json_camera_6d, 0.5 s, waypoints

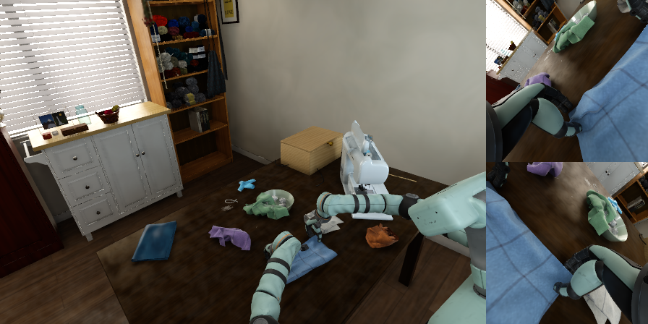R 300 317 1108, 24 94 24, -53 -8 85, 21, tips 13 22 104, 17 56 105, 3 56 105. L 119 385 1025, 8 88 47, 49 37 -79, 31, tips 13 -18 105, 18 -61 105, 4 -61 105. Base. Camera 845, -8 -88 -47
{"right": {"position": [0.300, 0.317, 1.108], "rotation": [-0.816, 0.330, -0.476, -0.526, -0.081, 0.847], "gripper": 0.021, "thumb": [0.013, 0.022, 0.104], "index": [0.017, 0.056, 0.105], "middle": [0.003, 0.056, 0.105]}, "left": {"position": [0.119, 0.385, 1.025], "rotation": [0.867, -0.296, 0.402, 0.492, 0.371, -0.788], "gripper": 0.031, "thumb": [0.013, -0.018, 0.105], "index": [0.018, -0.061, 0.105], "middle": [0.004, -0.061, 0.105]}, "base": [0.000, 0.000, 0.000]}

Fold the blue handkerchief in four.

{"right": {"position": [0.296, 0.310, 1.120], "rotation": [-0.818, 0.326, -0.474, -0.545, -0.174, 0.820], "gripper": 0.021, "thumb": [0.013, 0.022, 0.104], "index": [0.018, 0.056, 0.105], "middle": [0.003, 0.056, 0.105]}, "left": {"position": [0.119, 0.367, 1.021], "rotation": [0.867, -0.296, 0.402, 0.492, 0.371, -0.788], "gripper": 0.031, "thumb": [0.013, -0.018, 0.105], "index": [0.018, -0.061, 0.105], "middle": [0.004, -0.061, 0.105]}, "base": [0.000, 0.000, 0.000]}
